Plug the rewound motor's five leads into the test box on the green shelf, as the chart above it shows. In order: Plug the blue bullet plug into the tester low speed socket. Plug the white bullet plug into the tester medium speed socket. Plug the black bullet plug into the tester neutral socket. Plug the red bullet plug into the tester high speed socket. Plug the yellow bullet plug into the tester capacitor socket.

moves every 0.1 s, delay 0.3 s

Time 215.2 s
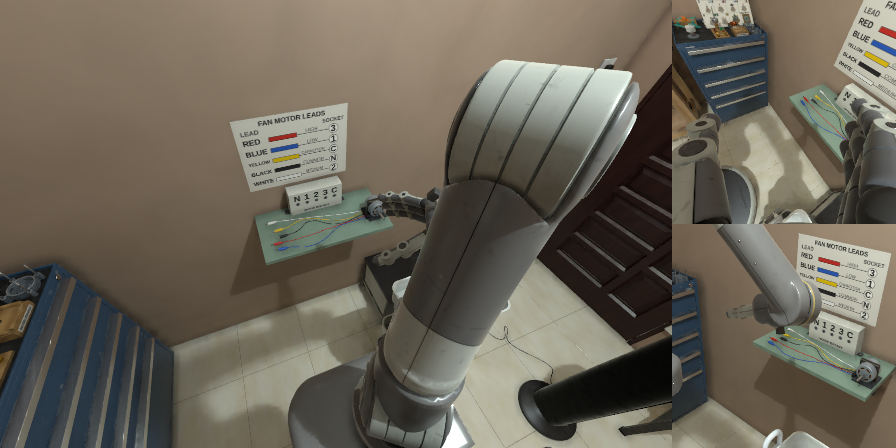C547 R532627362414546522522495597152t500408676i530590678m500590678r470590678e539528298

hold
B499500503
B497500510
B493500520
B490500530
R499500499 B486500540
B483499549
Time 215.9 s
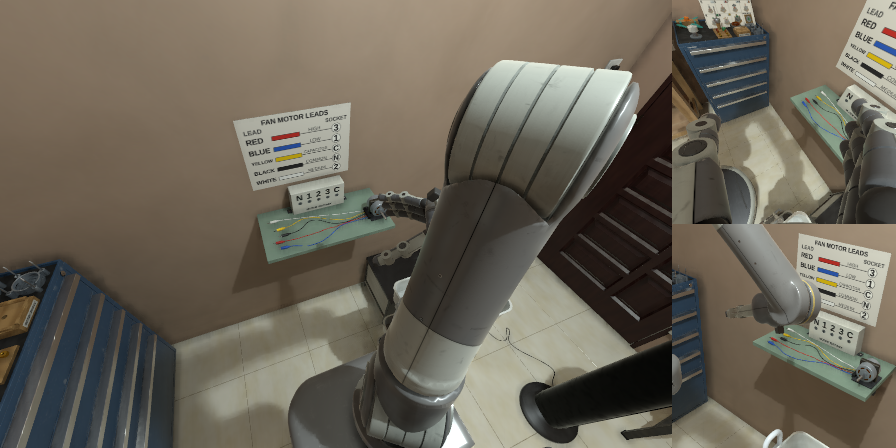C547 R532627362414546522522495597152t500408676i530590678m500590678r470590678e539528298

B481499557
B479499563
B477498569
B475498574
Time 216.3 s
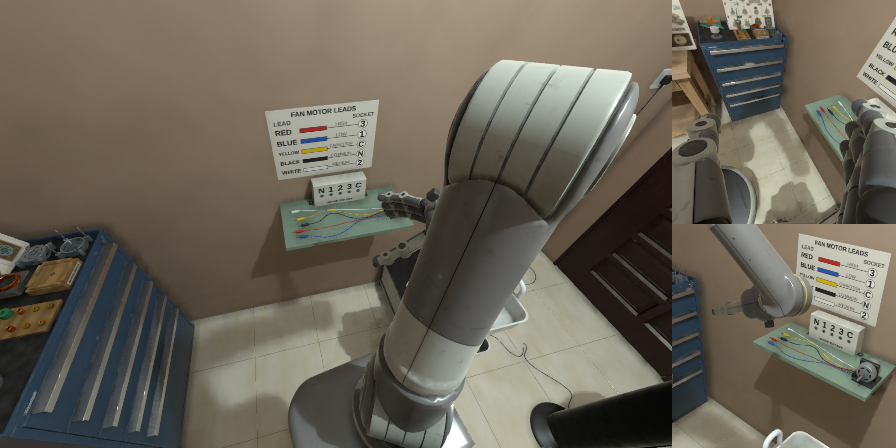C547 R532627362414546522522495597152t500408676i530590678m500590678r470590678e539528299

B474498575
B474498577
R500500500 B473498578
B473498578
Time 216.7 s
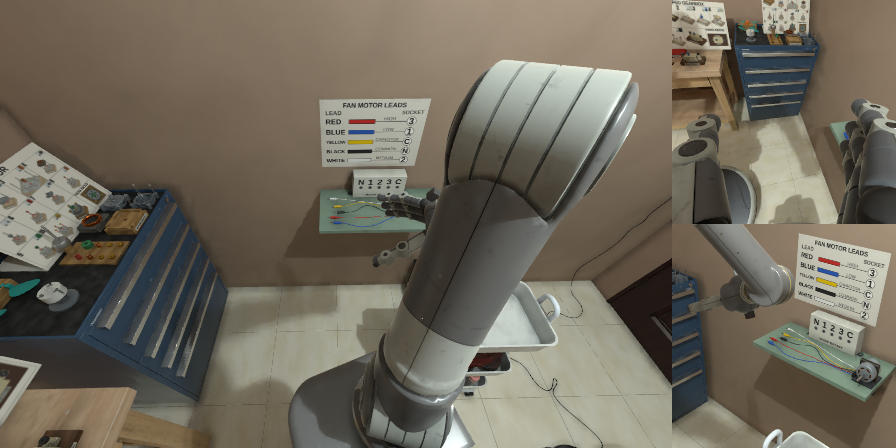C547 R532627362414546522522495597152t500408676i530590678m500590678r470590678e539528300

B474498577
B475498573
B476498568
B479498563
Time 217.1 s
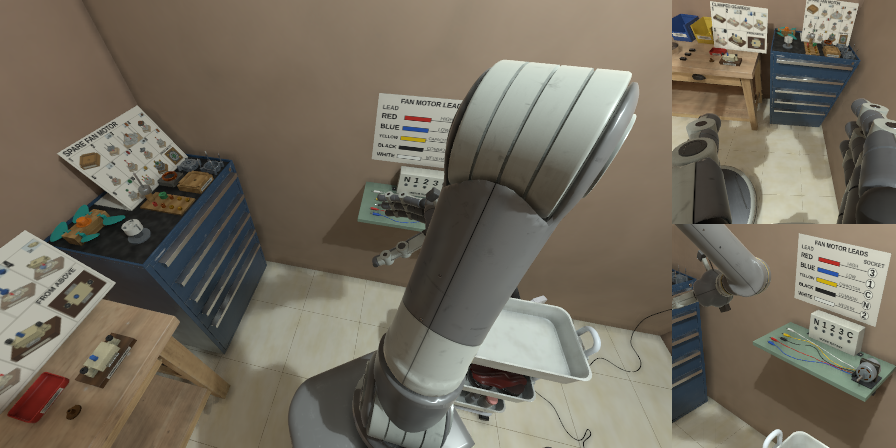C547 R532627362414546522522495597152t500408676i530590678m500590678r470590678e539528300

B481499556
B483499548
B486499540
R501499500 B490499531
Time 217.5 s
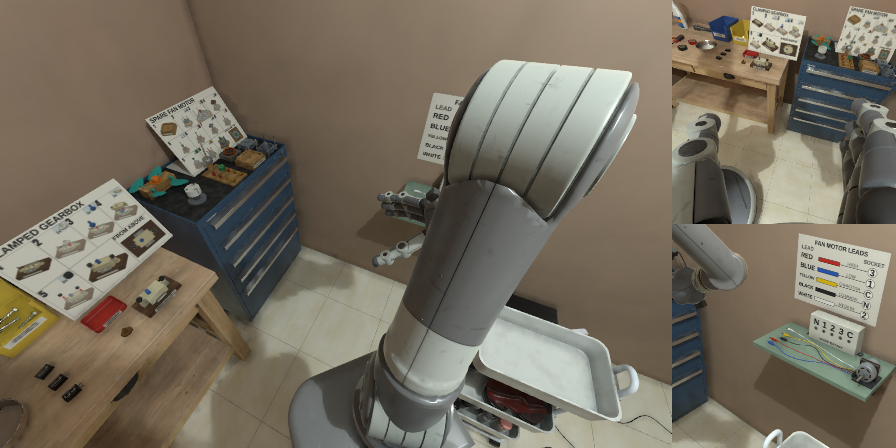C547 R532627362414546522522495597152t500408676i530590678m500590678r470590678e539528299

B493499521
B496499512
R501501500 B501499502
B508499492
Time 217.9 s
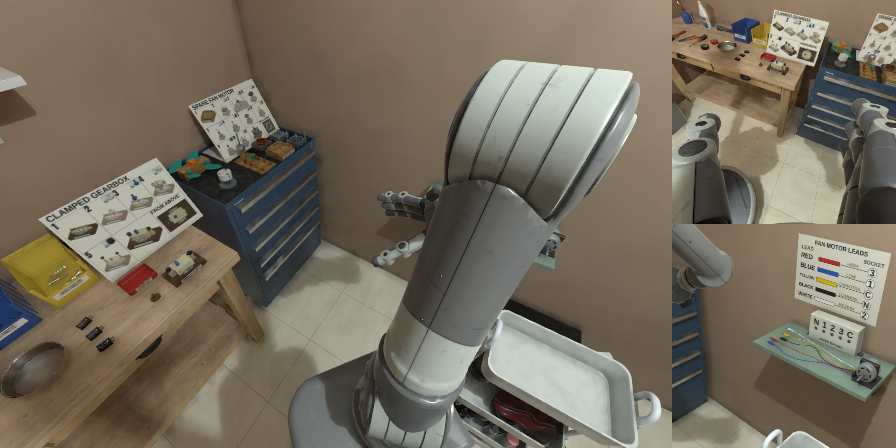C547 R532627362414546522522495597152t500408676i530590678m500590678r470590678e539528299

B516499483
B523499475
R500500501 B531499468
B538498460
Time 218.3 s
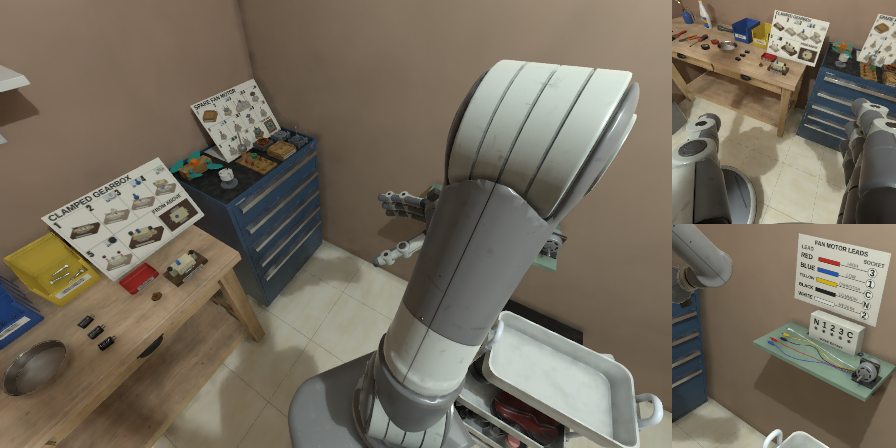C547 R532627362414545522522495597152t500408676i530590678m500590678r470590678e538528298

B545498451
B550497445
R501500501 B555497438
B560496432
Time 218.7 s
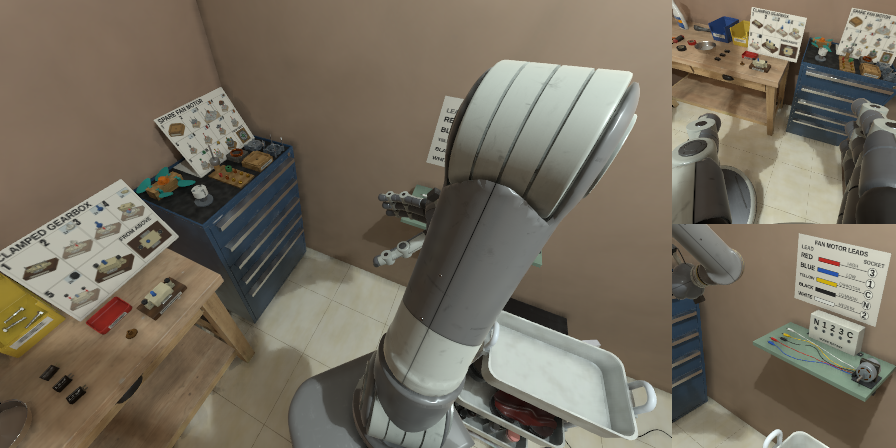C547 R532627362414546522522495597152t500408676i530590678m500590678r470590678e539528297

B564496426
B566495424
B568495422
B568495422
